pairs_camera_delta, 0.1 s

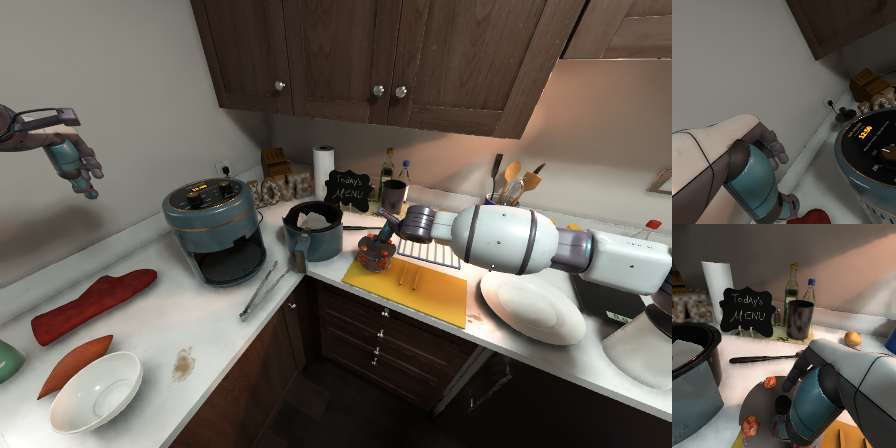R 155 63 816, -42 61 68, 42 -53 74, 24, tips 22 27 153, 23 88 154, 9 54 92. L -549 -95 500, -13 66 74, 51 69 -52, 49, tips 22 -23 153, 30 -93 154, 6 -93 154. Base. Head 0 36. Camera 1547, 0 -81 -59

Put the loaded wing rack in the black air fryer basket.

R: position x=+0 y=+0 z=+0 grip=-5 thumb thumb_x=+0 thumb_y=+5 thumb_z=+0 index index_x=+0 index_y=-3 index_z=+0 middle middle_x=+0 middle_y=+0 middle_z=+1 | L: position x=+0 y=+0 z=+0 rotation rx=+0.1 ry=-0.1 rz=+0.0 grip=-1 thumb thumb_x=+0 thumb_y=+0 thumb_z=+0 index index_x=+0 index_y=+0 index_z=+0 middle middle_x=+0 middle_y=+0 middle_z=+0 | base forward=+0 left=+0 turn_left=+0.0
